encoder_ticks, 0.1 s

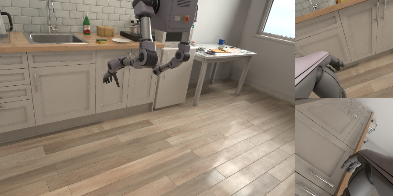R joints -11 -4 67 -27 34 -70, 480 -226 619, 92 -39 -5, 39 92 0, 65, tips 15 7 124, 24 87 126, 5 87 125, -14 87 122, -36 87 109. L joints -39 13 116 28 -40 3, 242 260 579, -3 -32 -95, -100 0 3, 96, tips 15 12 123, 26 -105 124, 5 -106 125, -16 -106 122, -40 -102 103. Torso joints 510. Base. Camera -1038 1117 1199, 65 -63 -42, -65 -75 11
1927,2001,2806,1743,2431,1249,65,15,7,124,24,87,126,5,87,125,-14,87,122,-36,87,109,1601,2196,3363,2366,1598,2077,96,15,12,123,26,-105,124,5,-106,125,-16,-106,122,-40,-102,103,510,0,0,2048

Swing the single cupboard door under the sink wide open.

1927,1999,2806,1743,2431,1248,65,15,7,124,24,87,126,5,87,125,-15,87,122,-37,87,109,1601,2199,3363,2367,1598,2079,96,15,12,123,26,-105,124,5,-106,125,-16,-106,122,-40,-102,103,510,27,48,2100
